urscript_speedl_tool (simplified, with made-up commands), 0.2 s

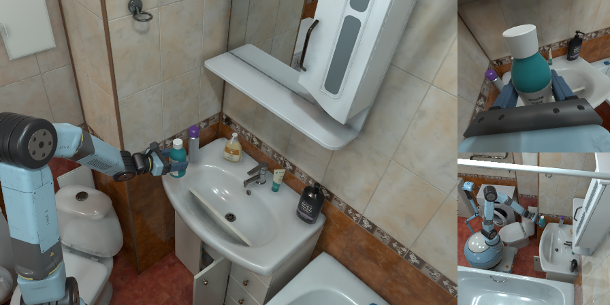R -89 1029 1029, 81 28 51, 54 0 -84, 63. Camera 1780, 6 69 72, 100 -9 0

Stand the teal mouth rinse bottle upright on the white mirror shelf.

speedl(in_tool([0.232, -0.059, 0.036, 0.31, 0.03, -0.12]), a=5)
rq_move(109)
